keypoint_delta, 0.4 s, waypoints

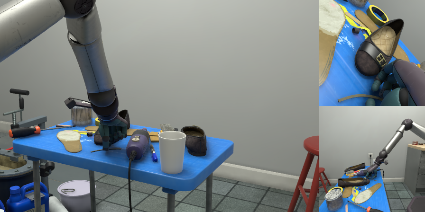R -153 422 1206, 1 100 3, 12 -3 99, 6, tips 18 32 107, 18 62 108, 7 44 75, -10 40 66, -21 39 60. Camera 424, 0 23 97, 100 -1 0

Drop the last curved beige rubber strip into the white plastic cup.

R501507500498501496499500505t500500500i500501501m500500500r500500500l500500500
